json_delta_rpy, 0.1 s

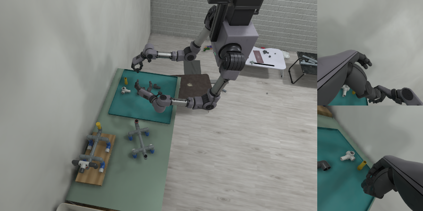R 591 -231 131, 0 0 -100, 99 13 0, 20, tips 15 27 124, 22 63 125, 5 62 125, -12 43 56, -28 40 50. L 534 55 292, 3 -100 0, -99 -3 -14, 72, tips 14 -3 124, 24 -90 125, 5 -91 125, -11 -40 66, -27 -38 59. Base. Camera 509 1054 1428, -5 -57 -82, -100 5 3

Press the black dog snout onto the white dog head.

{"right": {"grip": 0.06}, "base": {"forward": 24.1, "left": 3.4, "turn_left": 2.8}}
